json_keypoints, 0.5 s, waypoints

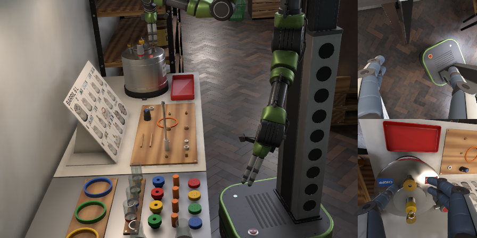R 465 -459 261, 2 14 -99, 9 99 14, 60, tips 0 -49 146, 12 28 146, -12 28 147. L 240 339 12, 21 -27 -94, -52 -84 12, 126, tips 0 75 145, 12 -74 147, -12 -74 147. Base. Camera 670 1498 868, -14 -87 -47, -98 19 -6
{"right": {"points": [463.0, -475.0, 379.7, 461.6, -498.1, 255.3, 468.9, -419.1, 266.4], "thumb": [0.0, -49.1, 145.6], "index": [11.5, 28.2, 146.5], "middle": [-11.5, 28.1, 146.7]}, "left": {"points": [214.7, 371.5, 124.6, 201.8, 277.8, 20.7, 278.5, 400.8, 2.9], "thumb": [0.0, 75.2, 145.4], "index": [11.5, -74.1, 146.5], "middle": [-11.5, -74.1, 146.5]}, "base": [0.0, 0.0, 0.000]}

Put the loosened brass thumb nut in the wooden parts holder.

{"right": {"points": [461.7, -480.0, 376.0, 461.4, -499.7, 253.8, 463.9, -439.1, 259.2], "thumb": [0.0, -33.5, 145.6], "index": [11.5, 26.2, 146.5], "middle": [-11.5, 26.5, 146.4]}, "left": {"points": [214.7, 371.6, 124.6, 201.6, 277.8, 20.9, 278.3, 400.9, 2.8]}}
